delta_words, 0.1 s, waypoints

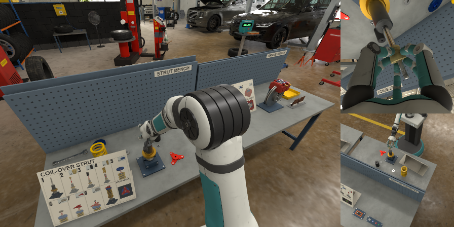R -134 628 643, -30 73 62, -35 -69 64, 31, tips 0 -22 144, 22 -6 145, 14 20 146, -15 20 145, -22 -8 145. Base. Head -17 37. Camera 943, 0 61 79, 100 0 0

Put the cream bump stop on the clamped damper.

R down 63 away 2 cw 1 tipleft 1 close 15t500507497i489504495m494491495r507492495l510504495 B500500500
